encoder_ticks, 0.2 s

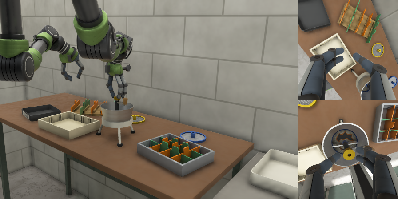R joints -47 35 58 24 -74 128, 484 246 204, 1 -16 -99, 11 -98 16, 37, tips 0 -27 145, 12 27 146, -12 26 146. L joints 54 -10 121 43 -78 103, 390 505 254, 28 26 -92, 92 -35 18, 22, tips 0 20 145, 12 -19 146, -12 -19 146. Torso joints 834. Base. Camera -127 -809 497, 58 77 -25, 80 -59 3
1517,2451,2711,2324,1207,3502,37,0,-27,145,12,27,146,-12,26,146,2665,1940,3422,2540,1157,3220,22,0,20,145,12,-19,146,-12,-19,146,834,0,0,2048

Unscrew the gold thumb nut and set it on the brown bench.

1501,2426,2752,2167,1299,3857,37,0,-27,145,12,26,146,-12,25,146,2664,1940,3422,2540,1158,3220,21,0,20,146,12,-19,147,-12,-19,147,834,0,0,2048
